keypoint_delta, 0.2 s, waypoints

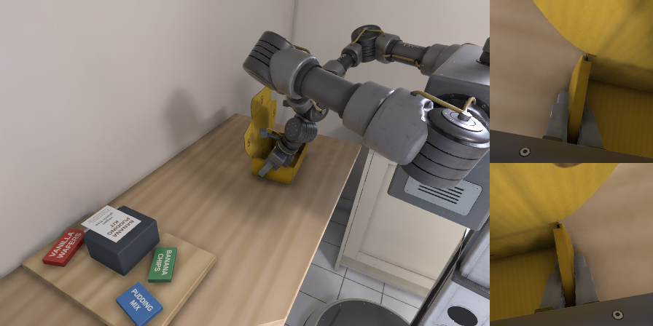R 157 581 1037, -49 84 21, 39 0 92, 9. L 78 587 842, -47 86 20, 39 0 92, 9. Base. Camera 1517, 1 55 83, 100 -3 0

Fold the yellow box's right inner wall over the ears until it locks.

R501517500503502503500502495 L501509500491496494498495510 B500500500
